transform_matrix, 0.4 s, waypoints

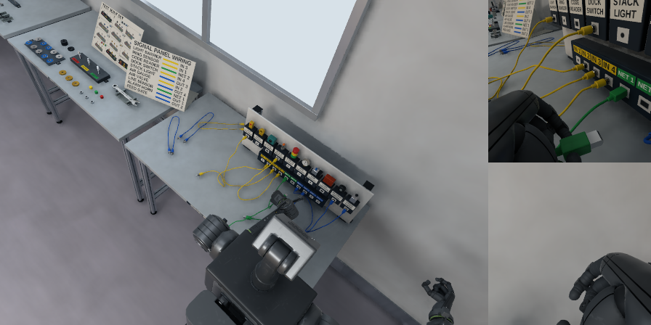R 507 -403 387, 56 79 -26, 82 -58 0, 14, tips 14 21 90, 15 58 92, 5 36 63, -8 34 55, -18 33 50. L 576 212 80, 54 -6 -84, -10 -99 0, 4, tips 14 -26 90, 15 -48 92, 5 -38 52, -8 -36 47, -18 -35 43. Base. Camera -248 -58 1390, 51 33 -79, 67 -73 13
right matrix: 0.149 0.817 0.557 0.507 0.214 -0.577 0.788 -0.403 0.965 0.002 -0.261 0.387; gripper: 0.014; thumb: 0.014 0.021 0.090; index: 0.015 0.058 0.092; middle: 0.005 0.036 0.063; ring: -0.008 0.034 0.055; little: -0.018 0.033 0.050
left matrix: 0.838 -0.102 0.537 0.576 -0.085 -0.995 -0.055 0.212 0.540 0.001 -0.842 0.080; gripper: 0.004; thumb: 0.014 -0.026 0.090; index: 0.015 -0.048 0.092; middle: 0.005 -0.038 0.052; ring: -0.008 -0.036 0.047; little: -0.018 -0.035 0.043
base: 0.000 0.000 0.000

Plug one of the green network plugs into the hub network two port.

right matrix: 0.148 0.818 0.556 0.507 0.215 -0.576 0.789 -0.402 0.965 0.003 -0.261 0.388; thumb: 0.014 0.020 0.090; ring: -0.009 0.034 0.055
left matrix: 0.845 -0.027 0.535 0.633 -0.026 -1.000 -0.009 0.230 0.535 -0.006 -0.845 0.056; gripper: 0.000; thumb: 0.015 -0.037 0.085; index: 0.017 -0.038 0.086; ring: -0.008 -0.035 0.048
